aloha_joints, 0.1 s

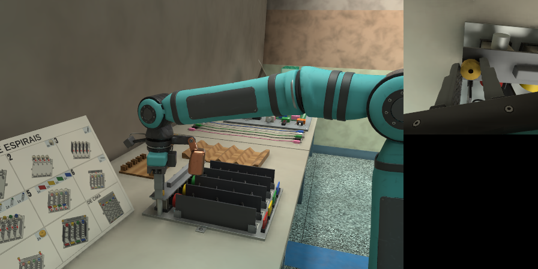R joints 22 0 103 0 77 152, 609 -222 927, 0 0 -100, 10 -99 0, 26. Base. Camera 384 656 1348, 12 -95 -27, -99 -13 2
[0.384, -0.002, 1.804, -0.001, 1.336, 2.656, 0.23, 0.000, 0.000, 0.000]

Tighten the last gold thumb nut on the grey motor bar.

[0.383, 0.000, 1.803, -0.001, 1.337, 2.665, 0.32, 0.000, 0.000, 0.000]
